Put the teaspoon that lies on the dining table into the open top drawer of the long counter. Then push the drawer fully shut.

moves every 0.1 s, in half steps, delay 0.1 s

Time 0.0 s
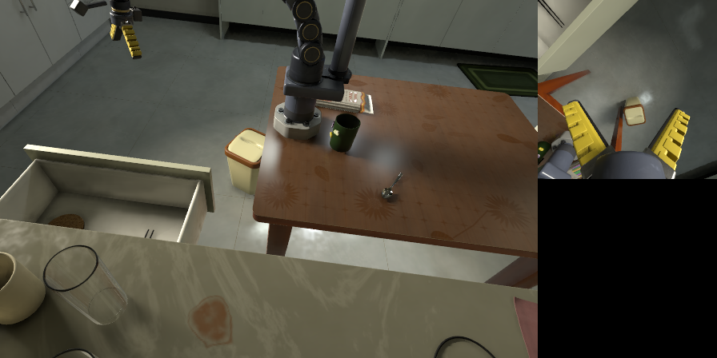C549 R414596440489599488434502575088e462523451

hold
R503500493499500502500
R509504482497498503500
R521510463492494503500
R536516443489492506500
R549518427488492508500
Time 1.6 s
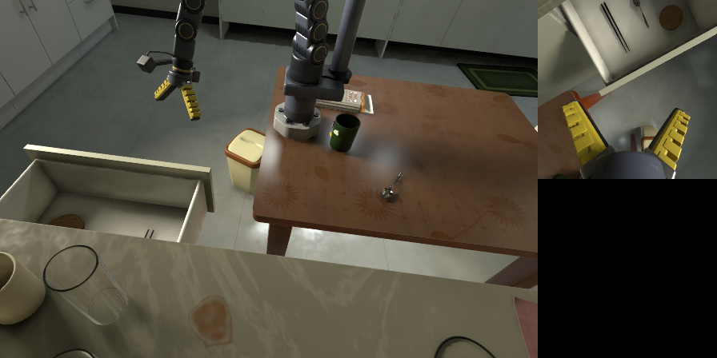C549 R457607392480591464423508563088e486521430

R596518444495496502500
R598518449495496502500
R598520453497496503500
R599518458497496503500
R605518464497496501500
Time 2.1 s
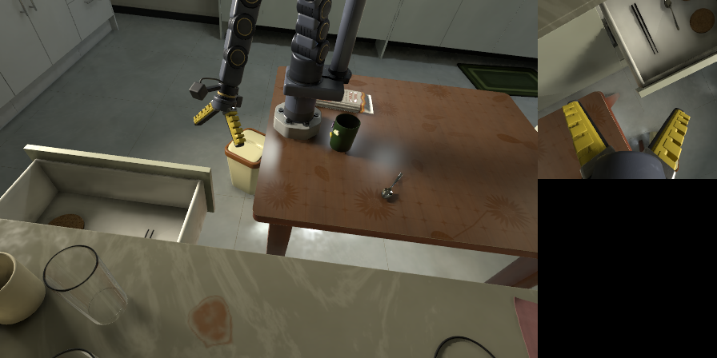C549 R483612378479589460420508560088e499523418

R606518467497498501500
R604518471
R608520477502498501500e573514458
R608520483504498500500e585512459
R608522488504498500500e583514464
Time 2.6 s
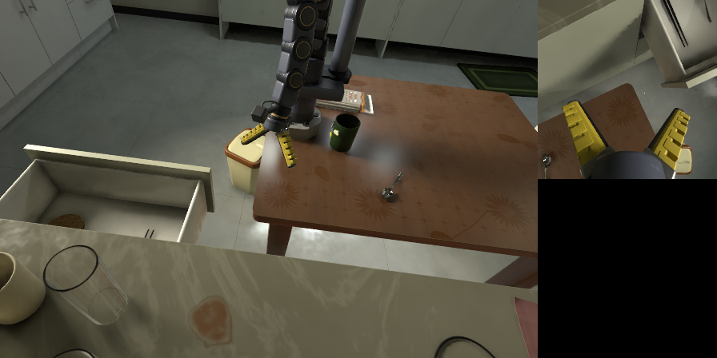C549 R512617370479589459419508559088e517526407

R609522492504500501490e575518470
R609522496499500502500e566522475
R610520501495498502480
R610520505
R610522512497500501488e573530484
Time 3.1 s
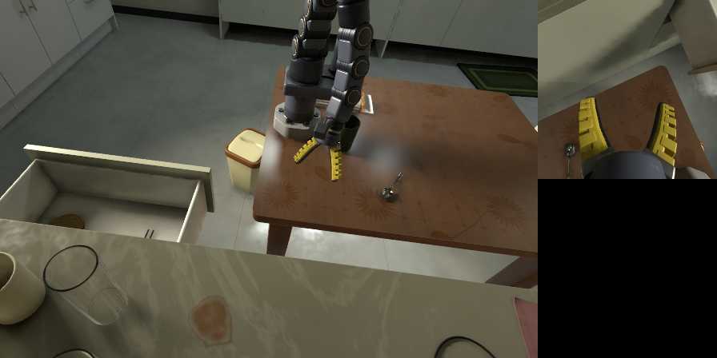C549 R541623369478589459419507558069e538532399

R607524517500502500500e581530487
R607522519500502500487e583530492
R607522524503502499500e585528498
R605524529504502500487e588530505
R604526535504504500500
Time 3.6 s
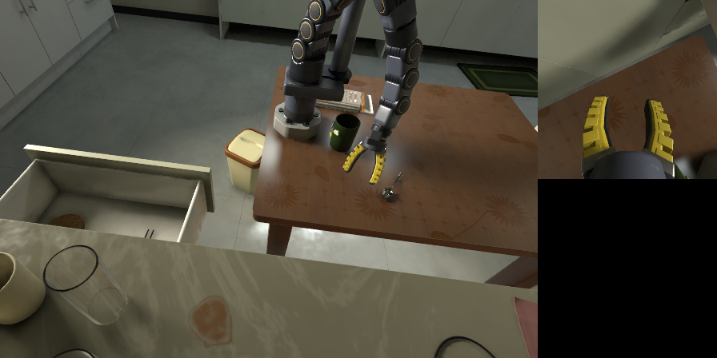C549 R570630374477589461420505559044e559540396

R601524538504504500500
R574518530e574518521
R533510513502500501500e551500518
R507502503e532490513
Re522488511
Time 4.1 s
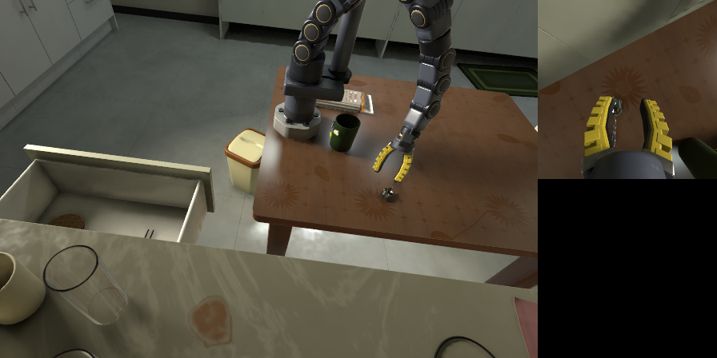C549 R589634381475590464421503561038e579545400

Re521490513
Re521492513
Re522492515
Re522494515
Re518496514
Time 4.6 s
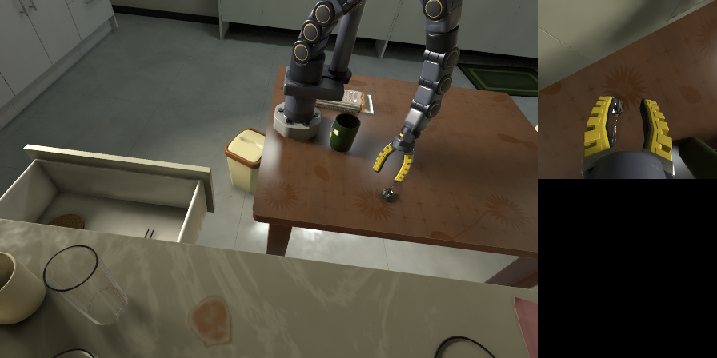C549 R589634381476590464421503561038e585543403

Re517496516
R520506510502502501488
R557518529504504500500
R576524541506506500500
R570522541506506500500
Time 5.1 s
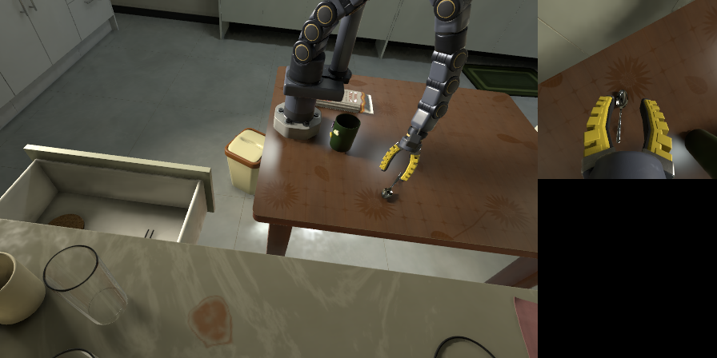C549 R597637384475591467422502563038e592544407

R552516532504504500500e543516526
R534512522503502499500
R516508513
R509502506
hold
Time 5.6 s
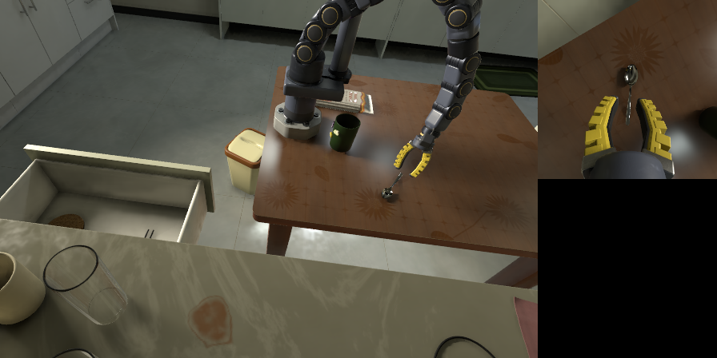C549 R607640391474592470424500565028e602549412

hold
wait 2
R497510501
R498522506
R496538509500498500500
R496550511503496499500
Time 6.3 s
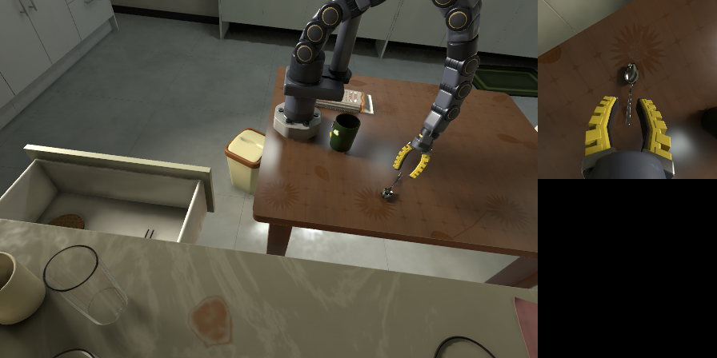C549 R607642392474592470424500565028e603551412

R494552509
R497548507500498500500
R497536503
R497526501
R500520500
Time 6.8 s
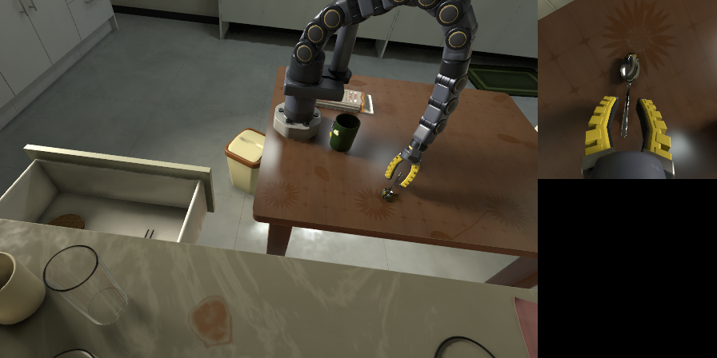C549 R606655393475592470423500563028e608561413

R502514501
R503506499
hold
R500504500500500500497
hold
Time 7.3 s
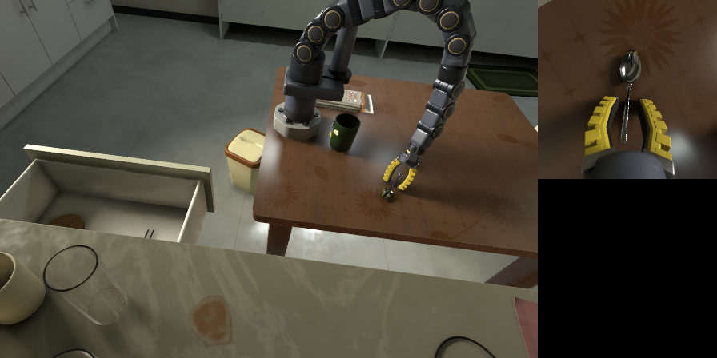C549 R606657393475592470423500563028e609564413

hold
hold
R500502500501500498490
R500500500501500498490
R500500500500500500479
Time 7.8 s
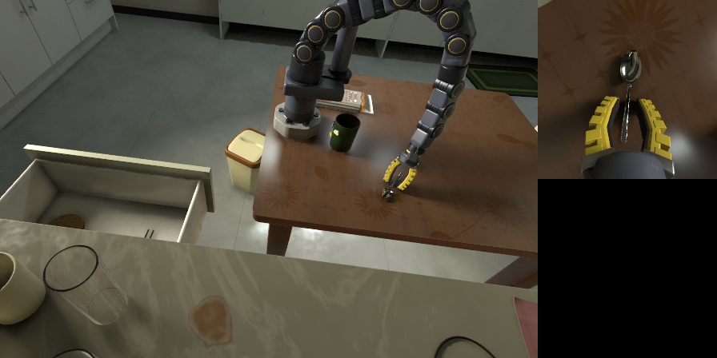C549 R606657393475592470423500563021e609563413

hold
R500500500
R500500500
R500490500
R500476500
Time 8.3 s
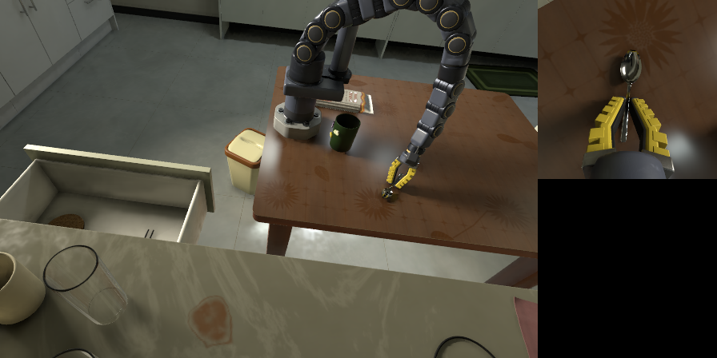C549 R606657394475592470423500563002e609563413

R500458500
R500446500
R500454500
R500470500
R499488502
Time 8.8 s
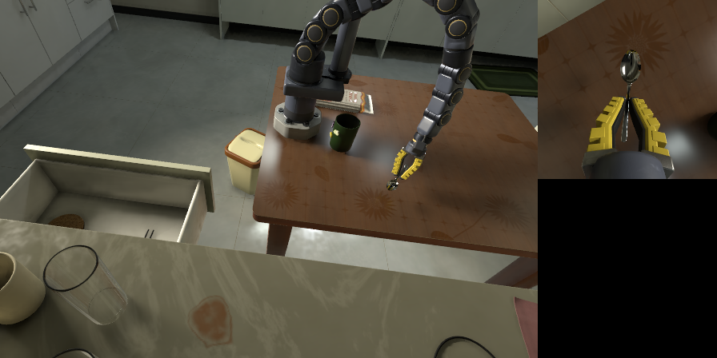C549 R606646393476592470423501563001e605554413

hold
hold
hold
R489496496
R475492488
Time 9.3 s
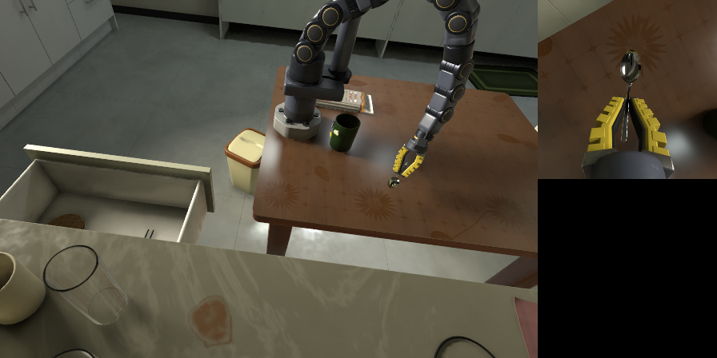C549 R606645394475592470423500563001e604552413

R455486478
R435480468
R419476461
R406476460
R403476457500498500500
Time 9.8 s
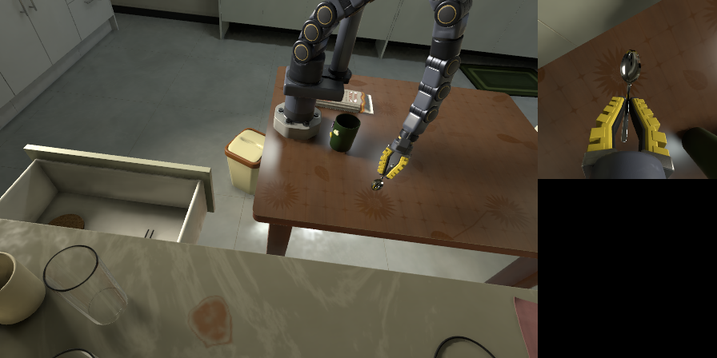C549 R589640386476592470423500563001e594547408

R401478458
R402482459e444482480
R401482458499498502500e445486480
R401482458e444488480
R402484459e444490478
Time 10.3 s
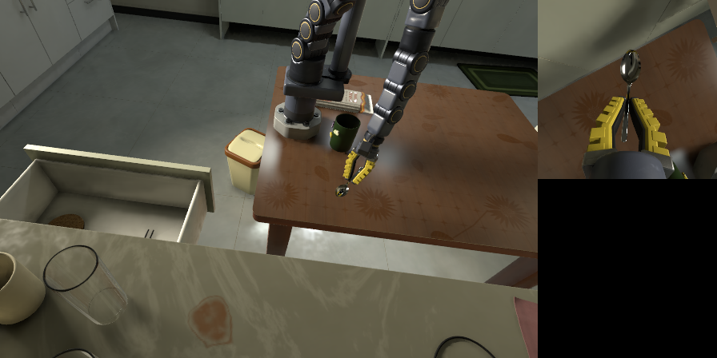C549 R562635375476592469421500562001e578542401

R401484458e448496479
R400486460e448500479
R400486460500498500500e439500474
R399488462e424496469
R401488462e409492468
